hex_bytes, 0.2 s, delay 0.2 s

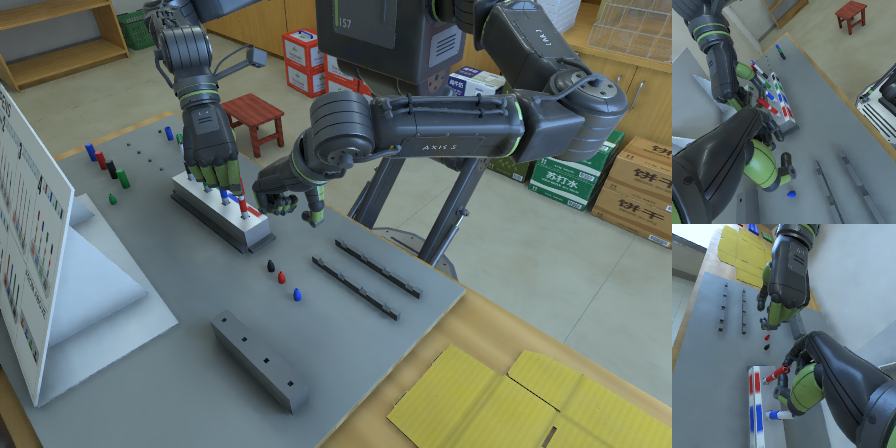R -173 428 576, 9 100 -2, 27 -5 -96, 2, tips 18 34 106, 18 58 108, 6 45 63, -10 43 56, -22 41 51. L -72 435 510, 0 100 1, 77 0 -64, 9, tips 17 -30 106, 18 -64 108, 6 -43 74, -10 -40 66, -22 -39 60. Base. Camera 1361, -2 66 75, 100 3 0

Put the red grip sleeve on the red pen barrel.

7FA80481F800800800FFF800800800800800800800800800800800800800800800800800800800800800E6D800800800800800800800800800800800800800800800800800800
